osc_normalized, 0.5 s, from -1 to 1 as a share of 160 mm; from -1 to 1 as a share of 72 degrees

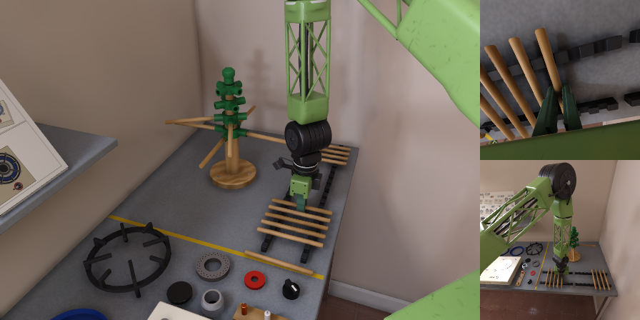R 670 -16 3, 0 0 -100, 67 -74 0, 10. Base. Camera 24 465 688, 76 -35 -54, -43 -90 -3

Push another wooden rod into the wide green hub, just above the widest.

[0.028, -0.008, 0.219, 0.000, 0.000, 0.014, 1.00, 0.000, 0.000, 0.000]
